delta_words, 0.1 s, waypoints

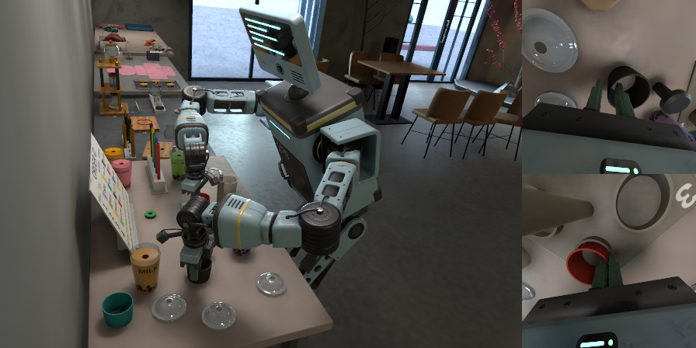R -160 733 1149, 3 100 9, -32 9 -94, 3. L -108 739 806, 2 99 10, 14 -10 98, 22. Base. Camera 784, 5 46 89, 99 -10 0

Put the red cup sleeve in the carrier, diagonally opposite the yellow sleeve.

R down 3 tipaway 0 close 3 L down 2 B500500500
